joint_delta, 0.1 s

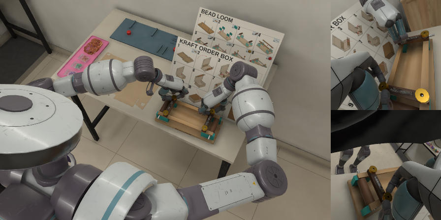R joints 69 38 -57 79 97 -96 -97, 668 -199 885, 2 1 -100, -65 76 0, 8, tips 25 38 133, 26 80 135, 9 54 90. L joints 60 33 -58 104 49 -65 9, 658 -8 883, -2 0 -100, -65 76 1, 8, tips 24 -39 132, 26 -80 135, 9 -54 90. Torso joints 525. Base. Camera -40 -398 2068, 45 28 -85, 47 -88 -5

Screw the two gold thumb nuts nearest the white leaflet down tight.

R481518517525497552591492t500507497i501494498m500500496 L521505486475588523369492t500494498i501507497m500500496 B500500500
